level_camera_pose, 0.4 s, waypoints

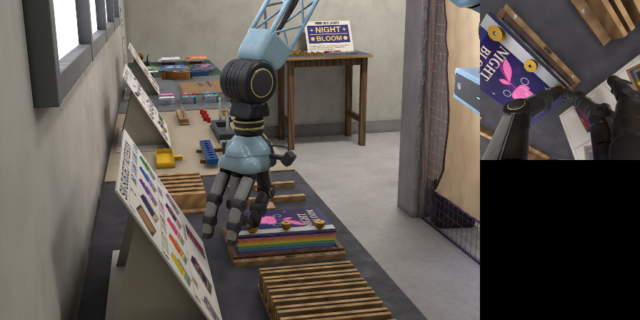R 12 439 1194, 0 100 0, -63 0 -78, 0, tips 0 -12 173, 30 95 176, 0 10 175, -30 95 176. Camera 526, -1 26 97, 100 2 0
R503610548500600500437500422000t500500500i500500500m500500500r500500500

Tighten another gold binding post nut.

R503611549500600500400500500000t500513494m500477488
